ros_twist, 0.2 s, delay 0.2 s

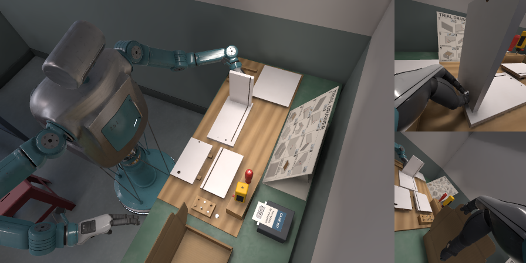R 416 -356 308, 32 28 -91, 68 59 42, 96, tips 15 -12 123, 21 106 124, 4 106 125. L 482 461 55, 1 -75 -66, -100 -1 0, 2, tips 16 -33 124, 16 -57 125, 6 -44 65. Base. Camera 800 -371 1172, -32 42 -85, 89 45 -11

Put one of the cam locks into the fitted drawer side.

right_twist: {linear: {x: 0.000, y: 0.000, z: 0.000}, angular: {x: 0.00, y: 0.00, z: 0.00}}
right_gripper: {position: 0.096}
right_thumb: {thumb_x: 0.000, thumb_y: 0.000, thumb_z: 0.000}
right_index: {index_x: 0.000, index_y: 0.000, index_z: 0.000}
right_middle: {middle_x: 0.000, middle_y: 0.000, middle_z: 0.000}
left_twist: {linear: {x: 0.002, y: -0.003, z: 0.004}, angular: {x: 0.03, y: -0.01, z: 0.00}}
left_gripper: {position: 0.000}
left_thumb: {thumb_x: -0.004, thumb_y: 0.012, thumb_z: 0.005}
left_index: {index_x: -0.001, index_y: -0.009, index_z: 0.009}
left_middle: {middle_x: 0.000, middle_y: 0.000, middle_z: 0.011}
cmd_vel: {linear: {x: 0.000, y: 0.000}, angular: {z: 0.00}}
